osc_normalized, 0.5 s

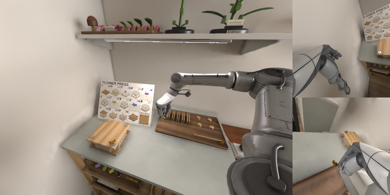R 528 -364 130, -7 -7 -100, 11 99 -8, 0, tips 18 45 133, 18 57 135, 7 49 68, -11 47 60. L 504 301 380, 0 0 -100, -100 0 0, 104, tips 9 10 133, 25 -112 135, 6 -113 135, -11 -113 131. Base. Head -27 30. Camera 135 -41 559, 77 -39 -51, -45 -89 0

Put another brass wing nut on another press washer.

[0.352, 0.665, 0.057, 0.065, -0.044, -0.121, 1.00, 0.000, 0.000, 0.000, 0.000, 0.000, 0.000, 0.000, 0.000, 0.000, 0.000, 0.000, 0.000, 0.000, 0.002, 0.000, 0.000, 0.000, 0.000, -1.00, 0.000, 0.000, 0.000, 0.000, 0.000, 0.000, 0.000, 0.000, 0.000, 0.000, 0.000, 0.000, 0.000, 0.000, 0.000, 0.000, 0.000]
